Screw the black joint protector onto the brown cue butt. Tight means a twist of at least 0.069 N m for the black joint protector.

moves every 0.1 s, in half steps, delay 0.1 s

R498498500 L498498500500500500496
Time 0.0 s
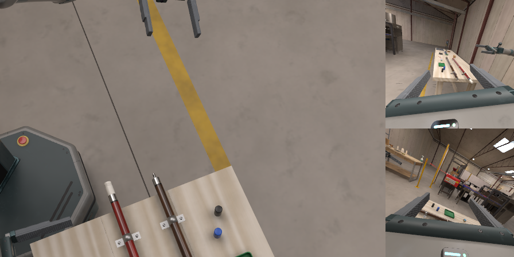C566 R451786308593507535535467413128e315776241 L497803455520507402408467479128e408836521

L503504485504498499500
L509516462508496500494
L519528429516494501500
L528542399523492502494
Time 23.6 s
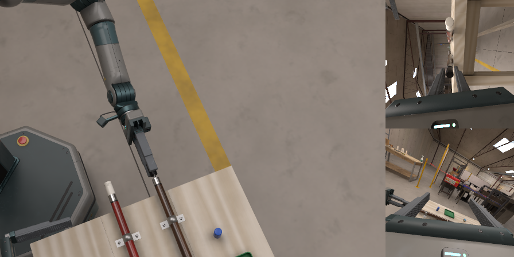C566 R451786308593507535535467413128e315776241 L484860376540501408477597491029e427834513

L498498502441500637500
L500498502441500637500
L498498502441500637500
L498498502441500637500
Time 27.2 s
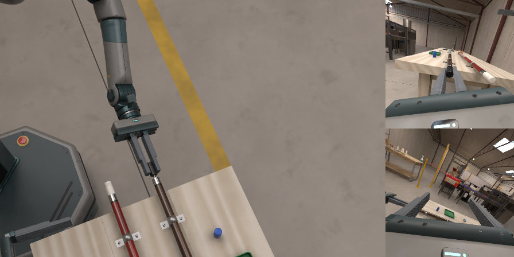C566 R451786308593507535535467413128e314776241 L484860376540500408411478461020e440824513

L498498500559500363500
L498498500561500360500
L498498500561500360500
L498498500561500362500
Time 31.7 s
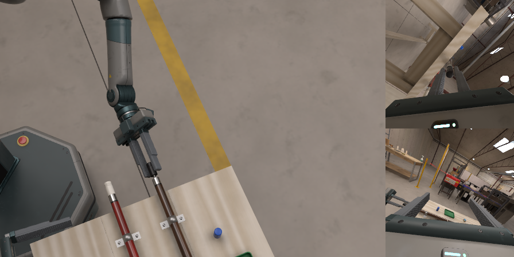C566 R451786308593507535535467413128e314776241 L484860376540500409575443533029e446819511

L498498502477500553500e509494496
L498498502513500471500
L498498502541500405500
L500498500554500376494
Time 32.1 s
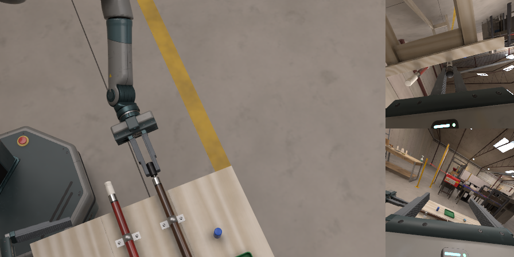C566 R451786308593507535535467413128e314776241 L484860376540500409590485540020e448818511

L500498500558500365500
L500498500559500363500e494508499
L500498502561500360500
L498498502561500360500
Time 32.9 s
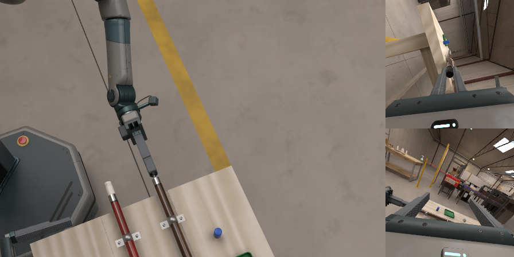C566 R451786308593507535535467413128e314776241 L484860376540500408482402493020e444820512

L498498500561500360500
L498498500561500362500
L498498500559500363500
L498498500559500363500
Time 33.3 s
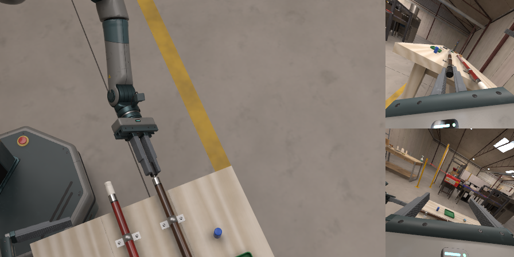C566 R451786308593507535535467413128e314776241 L484860376540500408421449466020e442822512

L498498500559500363500
L498498500561500362500
L498498500561500362500
L498498502561500360500
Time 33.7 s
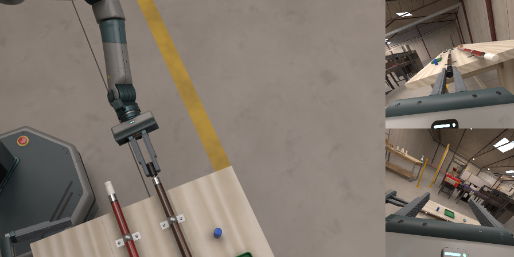C566 R451786308593507535535467413128e314776241 L484860376540500408412529462020e438826513

L498498502561500362500
L498498500559500363500
L498498500559500363500
L498498500561500362500
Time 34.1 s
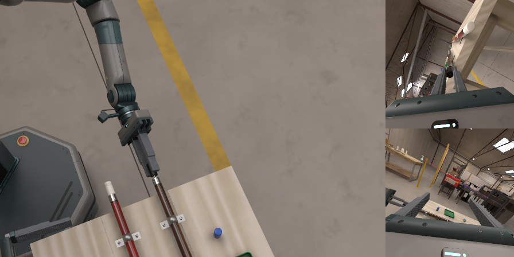C566 R451786308593507535535467413128e314776241 L484860376540500408461591483020e431830513

L498498500561500362500
L498498500561500362500
L498498502561500362500
L498498502559500369500
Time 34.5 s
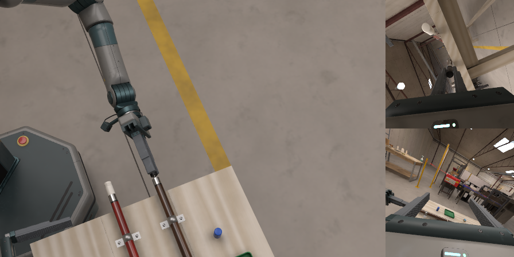C566 R451786308593507535535467413128e314776241 L484860376540500408536592516020e424836512

L498498502543500404500
hold
hold
hold
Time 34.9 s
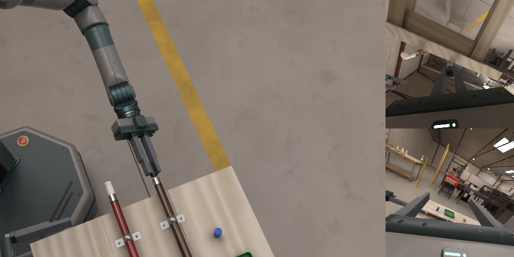C566 R451786308593507535535467413128e314776241 L484860376540501408579550535020e420839511

hold
hold
L498498502482500542510
L498498502463500584509
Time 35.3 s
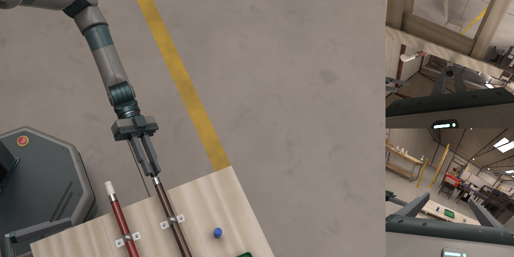C566 R451786308593507535535467413128e314776241 L484860376540501408580549535023e420839511

L498498502449500619500
L500500500444500633500
L500500500441500637500
L498500500441498637500
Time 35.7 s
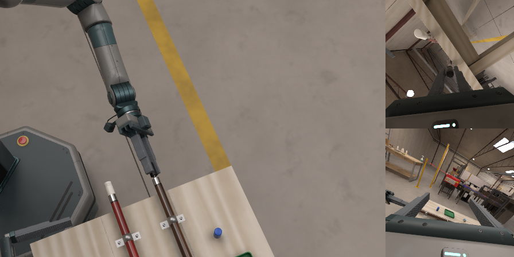C566 R451786308593507535535467413128e315776241 L484860376540501408534593515029e424836512

L498498502441498637500
L498498502441500637500
L498498502441500637500
L500498502441500637500
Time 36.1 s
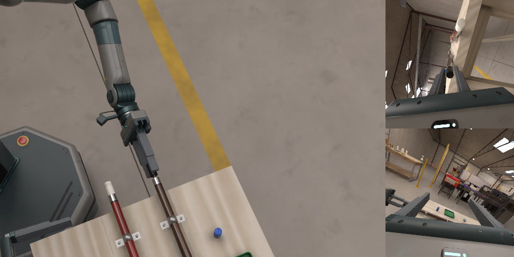C566 R451785308593507535535467413128e314776241 L484860375540501408459590483029e431831513

L500498502441500637500
L498498502439500638500
L498498502439500638500
L498498502439500638500
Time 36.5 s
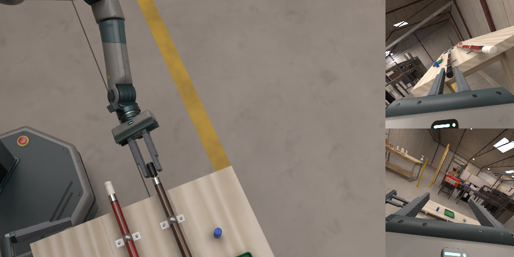C566 R451786308593507535535467413128e314776241 L484860376540500408412527462029e438825513

L498498502441500637500
L498498500441500637500
L498498500441500637500
L500498500441500637500
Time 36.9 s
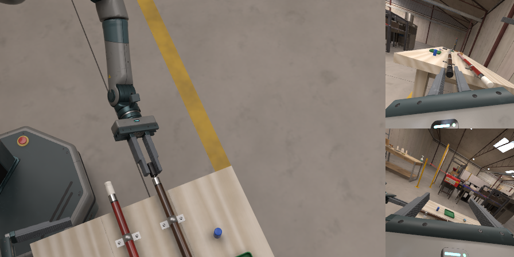C566 R451786308593507535535467413128e314776241 L484860376540500408422447466029e442822512

L500498502441498637500
L500498502441498637500
L498498502439498638500
L498498502439500638500e517488493
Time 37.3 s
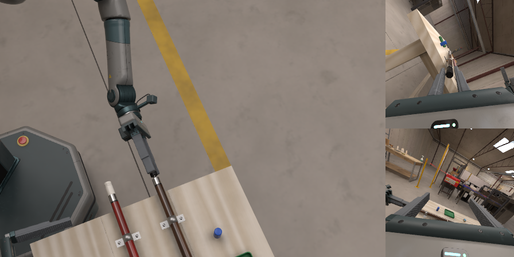C566 R451786308593507535535467413128e314776241 L485860376540500409484402493029e444820512

L498498502439500638500
L500498500441500637500
L498500500441500637500
L498498500441500637500
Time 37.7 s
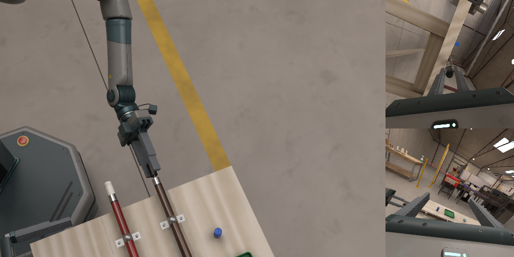C566 R451786308593507535535467413128e314776241 L485860376541500409556421525029e446819511

L498498502439500638500
L498498502446500624486
L498500502476500553500e507494497
L498498502513500471500
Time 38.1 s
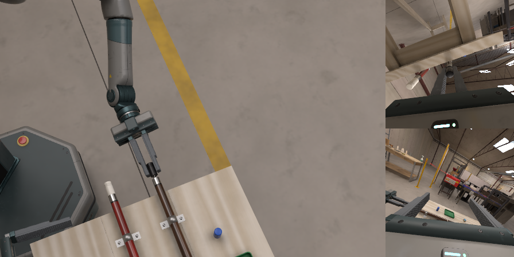C566 R451786308593507535535467413128e314776241 L484860376540500409591488540020e447818511

L498498502541500405500
L500498502556500375494
L500498502560500365500
L500498502559500363500e494508499
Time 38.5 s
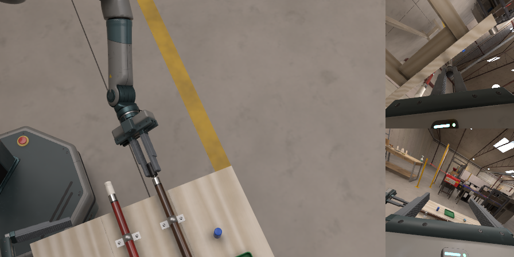C566 R451786308593507535535467413128e314776241 L484860376540500409575442533020e447818511

L500498502559500363500
L500498502559500363500
L500498502559500363500
L500498502561500360500e492510501
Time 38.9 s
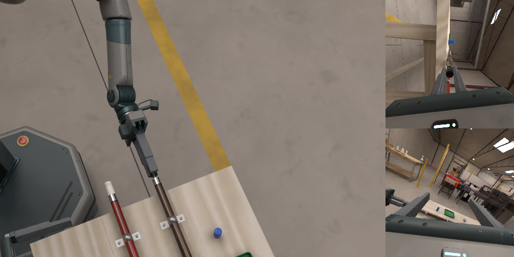C566 R451786308593507535535467413128e314776241 L484860375540500408511401505020e446819511

L500498502561500360500
L500498502561500360500
L500498502559500363500
L498498502559500363500
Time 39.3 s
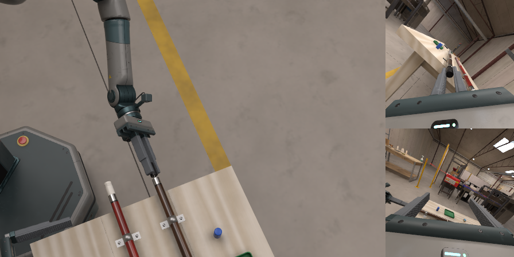C566 R451786308593507535535467413128e314776241 L484860375540500408439425474020e444821512

L498498502559500363500
L498498502561500362500e482514501
L498498500561500360500
L498498500561500362500
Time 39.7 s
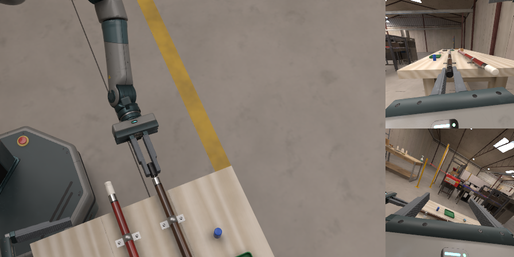C566 R451786308593507535535467413128e314776241 L484860375540500408408498460020e441823512

L498498500561500362500
L498498500559500363500
L498498502561500362500
L498498502561500362500
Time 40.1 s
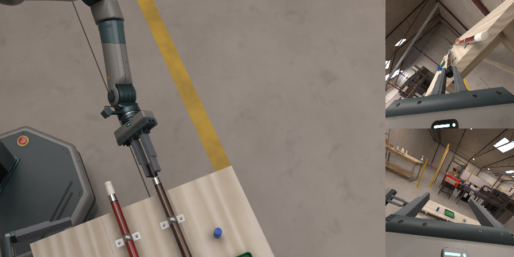C566 R451786308593507535535467413128e315776241 L485860375540500408437573473020e437827513

L498498500561500362500
L498498500561500362500
L498498500561500362500
L498498500561500362500
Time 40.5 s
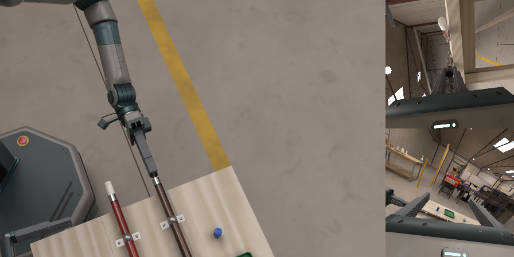C566 R451786308593507535535467413128e314776241 L485860375540501408508600504020e430832513

L498498500561500362500
L498498502559500369500
L498498502543500404500
hold
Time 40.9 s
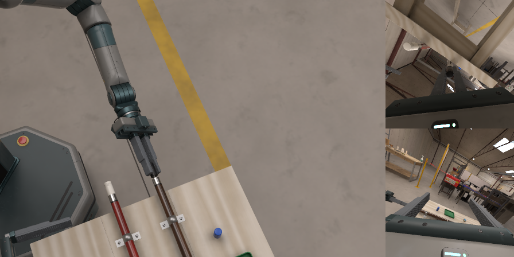C566 R451786308593507535535467413128e314776241 L485860375540500408572562532020e423837512

hold
hold
hold
hold
L498498500482500542510
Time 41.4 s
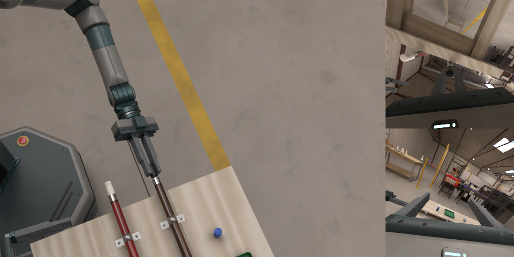C566 R451786308593507535535467413128e314776241 L485860375540500408580548535020e421838511

L498498500463500584509
L498500502449500619500
L500500502444500633500
L500500502441500637500
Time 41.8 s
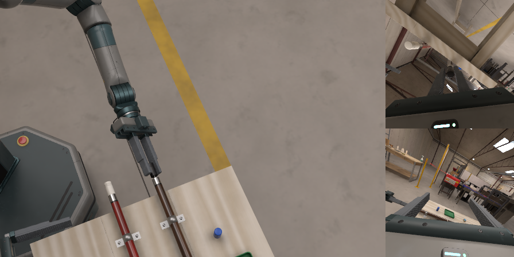C566 R450785308593507535535467413128e315776241 L484860375540500408558577526029e424836512

L498498502441500637500
L498498502441500637500
L498498502441500637500
L500498502441500637500
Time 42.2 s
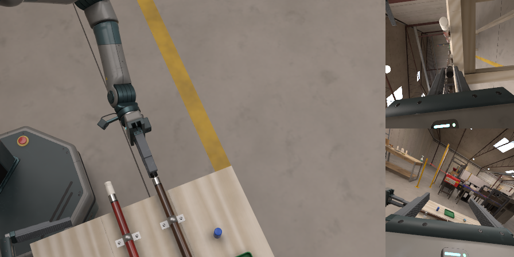C566 R451786308593507535535467413128e315776241 L484860375540501408487599495029e432830513

L500498502441500637500
L498498502441500637500
L498498502441500637500
L498498502441500637500
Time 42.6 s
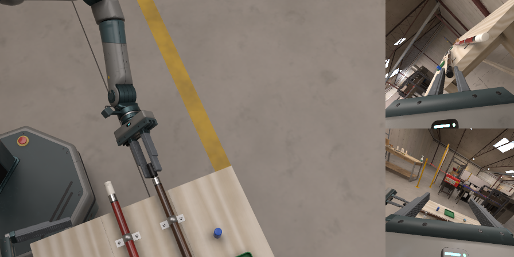C566 R451786308593507535535467413128e314776241 L485860375540500408424556467029e438825513

L498498500439500638500
L498498500439500638500
L498498500439500638500
L500498500441500637500
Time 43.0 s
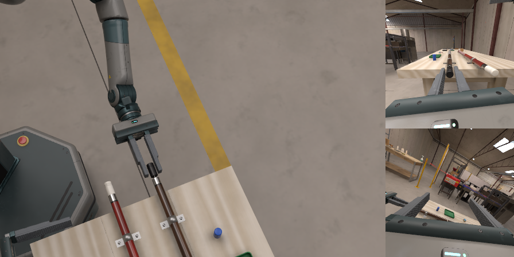C566 R451786308593507535535467413128e314776241 L484860375540500408411476462029e442822512

L500498502441500637500
L498498502441500637500
L498498502441500637500
L498498502441500639500
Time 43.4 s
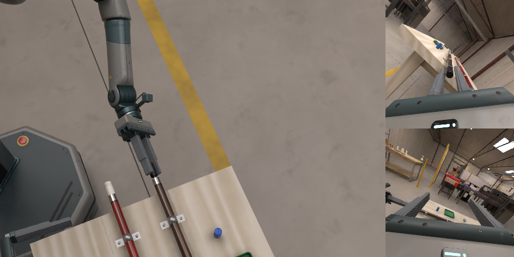C566 R451786308593507535535467413128e314776241 L485860375540500408456412481029e445820511

L500498500441500639500
L498500500441500639500
L498498500439498638500
L498498502439498638500e513492493
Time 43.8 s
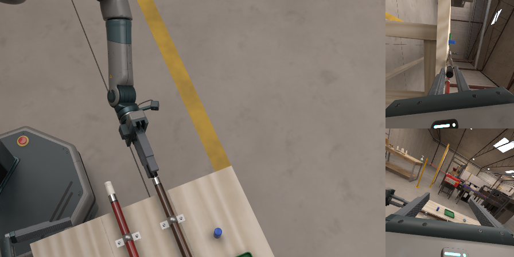C566 R451786308593507535535467413128e314776241 L485860375540500408531406513029e446819511

L498498502439498638500
L500498502441500637500
L498500502446500624486
L498498502477500553500
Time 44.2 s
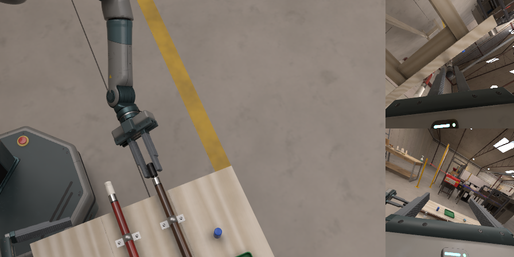C566 R451786308593507535535467413128e314776241 L485860375541500409584462538029e448818510

L498498500513500471500
L498498502541500405500
L498498502553500374494e498504498
L498498500560500365500
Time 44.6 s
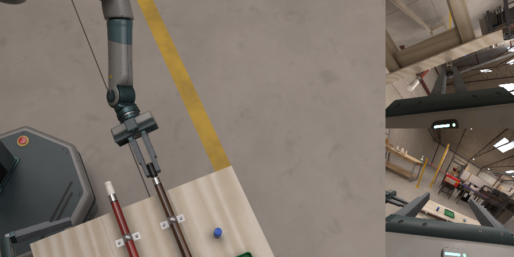C566 R451786308593507535535467413128e314776241 L485860375541500409587469539020e448818510

L498498500559500363500
L498498500561500362500
L498498500561500362500
L498498502561500362500
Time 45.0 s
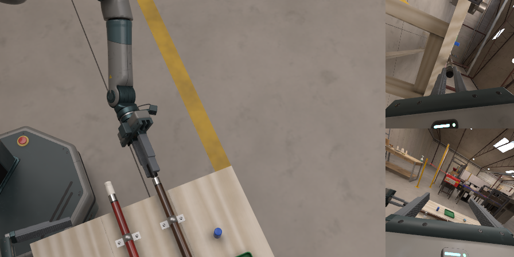C566 R451786308593507535535467413128e314776241 L485860375541500409538409517020e447819511

L498498502559500363500
L498498500559500363500
L498498500561500362500
L498498500561500360500e492506501
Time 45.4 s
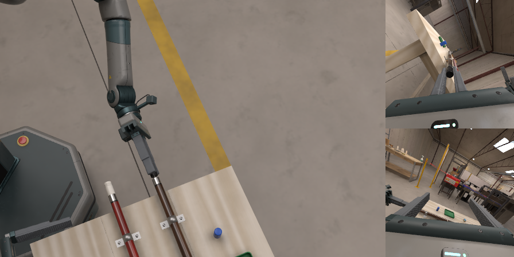C566 R451786308593507535535467413128e314776241 L485860375540500409464408485020e445821511

L498498500561500362500
L498498500561500362500
L498498500561500362500
L498498500561500362500
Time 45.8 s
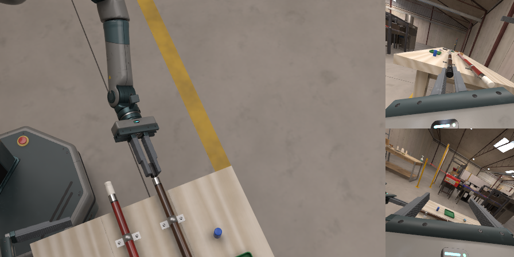C566 R451786308593507535535467413128e314776241 L485860375540500408413467462020e443822512

L498498500561500362500
L498498502561500362500
L498498502561500362500
L498498502561500362500
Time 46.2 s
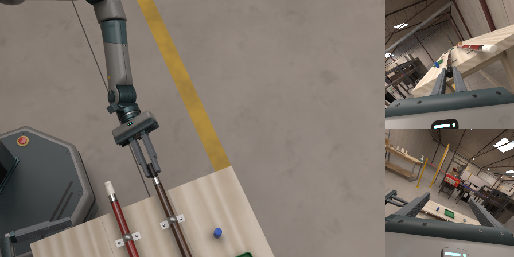C566 R451786308593507535535467413128e314776241 L485860375540500408420548465020e439825512

L498498502561500362500
L498498500561500362500
L498498500561500362500
L498498500561500362500
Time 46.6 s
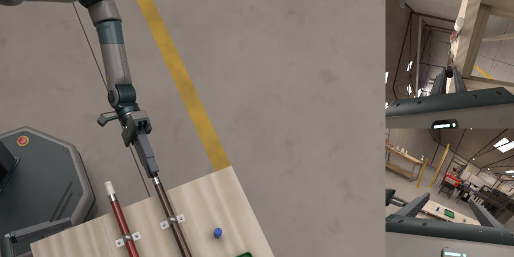C566 R451786308593507535535467413128e314776241 L485860375540500408479597491020e433829513

L498498502561500362500
L498498502561500362500
L498498502557500369500
L498498502543500404500
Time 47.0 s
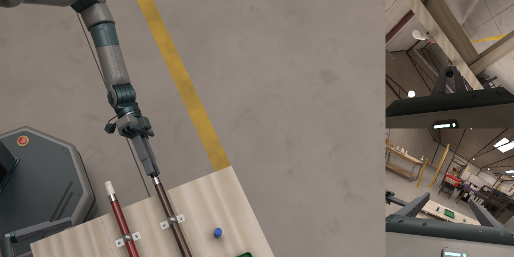C566 R451786308593507535535467413128e314776241 L485860375540501408552582523020e426835512

hold
hold
hold
hold
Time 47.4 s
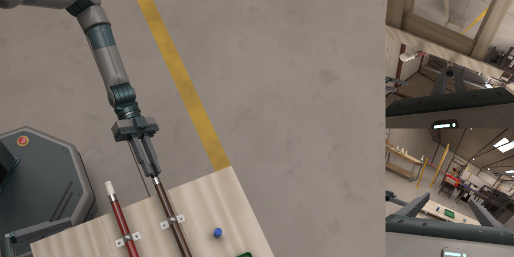C566 R451786308593507535535467413128e314776241 L485860375540501408580549535020e423837511

hold
L498498502482500542510
L498498502463500584509
L498498502449498619500
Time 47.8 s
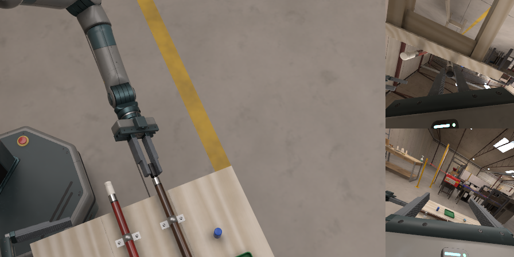C566 R451786308593507535535467413128e314776241 L485860375540500408575557533030e423837511

L500500502444500633500
L500500500441500637500
L500500502441500637500
L498500502441500637500
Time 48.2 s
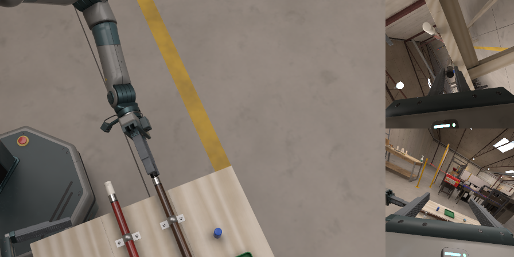C566 R451786308593507535535467413128e315776241 L485860375540501408515599507029e429833512

L498498502441500637500
L498498502441500637500
L498498500441500637500
L498498502439500638500
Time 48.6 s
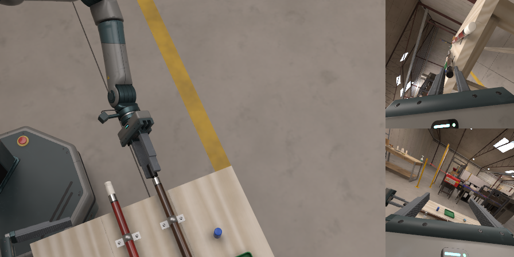C566 R451786308593507535535467413128e315776241 L485860375540501408443579476029e436827513

L498498502439500638500
L500498502439500638500
L500498500441500637500
L500498500441500637500
